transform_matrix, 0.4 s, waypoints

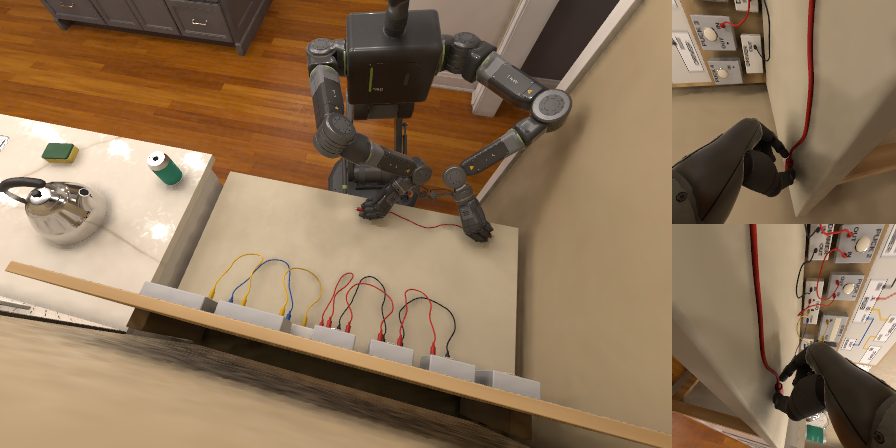R 463 -97 12, -16 -77 -61, 96 -27 8, 8, tips 13 30 124, 16 64 126, 6 43 74, -9 40 66, -22 39 59. L 564 293 12, 24 75 -62, -97 25 -8, 8, tips 14 -30 124, 15 -64 126, 6 -43 74, -9 -40 66, -21 -39 59. Base. Camera 962 -155 1013, -41 -3 -91, 1 100 -4
right matrix: 0.227 0.961 -0.161 0.463 0.575 -0.265 -0.774 -0.097 -0.786 0.083 -0.613 0.012; gripper: 0.008; thumb: 0.013 0.030 0.124; index: 0.016 0.064 0.126; middle: 0.006 0.043 0.074; ring: -0.009 0.040 0.066; little: -0.022 0.039 0.059
left matrix: -0.089 -0.966 0.244 0.564 -0.616 0.246 0.748 0.293 -0.783 -0.084 -0.617 0.012; gripper: 0.008; thumb: 0.014 -0.030 0.124; index: 0.015 -0.064 0.126; middle: 0.006 -0.043 0.074; ring: -0.009 -0.040 0.066; little: -0.021 -0.039 0.059
base: 0.000 0.000 0.000

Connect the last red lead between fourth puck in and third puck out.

right matrix: 0.226 0.961 -0.159 0.462 0.578 -0.264 -0.772 -0.098 -0.784 0.083 -0.615 0.008; gripper: 0.006; thumb: 0.016 0.032 0.125; index: 0.015 0.059 0.126; middle: 0.006 0.043 0.073
left matrix: -0.091 -0.965 0.245 0.564 -0.617 0.248 0.747 0.293 -0.782 -0.083 -0.618 0.009; gripper: 0.006; thumb: 0.015 -0.032 0.125; index: 0.015 -0.060 0.126; ring: -0.010 -0.040 0.065
